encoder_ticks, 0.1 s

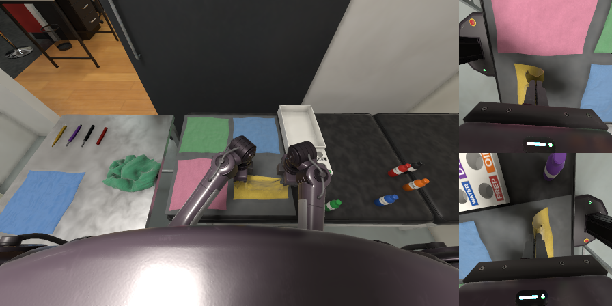R joints -10 -10 10 115 -31 -105 -67, 385 -217 112, 0 0 -100, -100 8 0, 3. L joints 5 -7 -34 95 -13 -104 -47, 398 -38 116, 0 0 -100, 100 -7 0, 2. Torso joints 751. Base. Camera 123 0 749, 52 1 -85, 1 -100 0
1936,1940,2157,3352,1695,851,1290,3,2108,1965,1657,3131,1903,868,1518,2,751,0,0,2048

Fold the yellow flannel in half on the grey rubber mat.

1931,1940,2145,3391,1749,818,1227,5,2100,1962,1650,3169,1908,831,1530,0,750,0,0,2048
